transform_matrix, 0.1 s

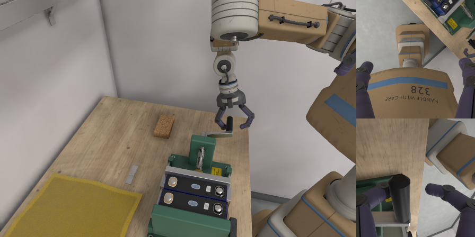R 177 -355 1028, -8 39 -92, -66 66 34, 25, tips 0 -20 130, 0 21 131. L 278 -56 1412, 0 0 -100, 0 -100 0, 126, tips 0 75 146, 0 -74 147. Camera 657 -19 1574, -42 -60 -68, -84 55 3
right matrix: -0.743 -0.665 -0.082 0.177 -0.637 0.663 0.393 -0.355 -0.207 0.344 -0.916 1.028; gripper: 0.025; thumb: 0.000 -0.020 0.130; index: 0.000 0.021 0.131
left matrix: 1.000 0.000 -0.002 0.278 0.000 -1.000 0.002 -0.056 -0.002 -0.002 -1.000 1.412; gripper: 0.126; thumb: 0.000 0.075 0.146; index: 0.000 -0.074 0.147

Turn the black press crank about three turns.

right matrix: -0.740 -0.668 -0.075 0.193 -0.639 0.664 0.388 -0.371 -0.209 0.335 -0.919 1.021; gripper: 0.021; thumb: 0.000 -0.017 0.127
left matrix: 1.000 0.000 -0.002 0.279 0.000 -1.000 0.002 -0.056 -0.002 -0.002 -1.000 1.412
